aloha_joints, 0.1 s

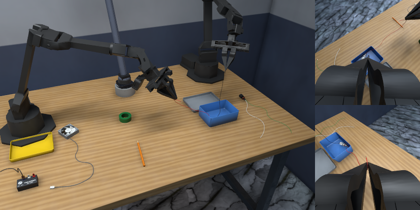R joints 64 24 78 154 -43 39, 375 32 165, 53 39 -75, 61 -79 2, 1. L joints 21 -19 118 22 50 139, 375 285 221, 39 -46 -80, -79 -62 -3, 0. Camera 1064 -459 699, -71 43 -56, 52 85 0
[0.372, -0.338, 2.065, 0.386, 0.864, 2.429, 0.00, 1.114, 0.416, 1.359, 2.685, -0.755, 0.681, 0.02]

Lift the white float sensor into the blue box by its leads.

[0.386, -0.345, 2.170, 0.432, 0.782, 2.361, 0.00, 1.114, 0.416, 1.359, 2.685, -0.755, 0.681, 0.03]
